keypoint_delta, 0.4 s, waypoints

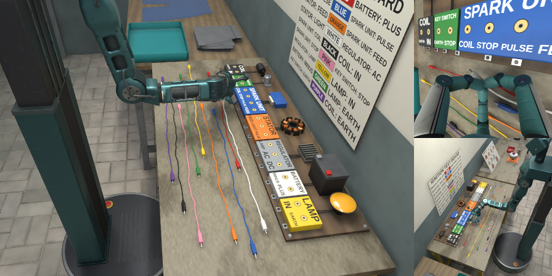R 91 716 1098, 16 83 54, -24 56 -79, 2, tips 0 -7 133, 9 5 136, -9 5 136. Base. Camera 755, 2 65 76, 100 -3 0

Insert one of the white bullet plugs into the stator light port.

R501494500499504496502499503t500504498i489493491m512493491 B500500500
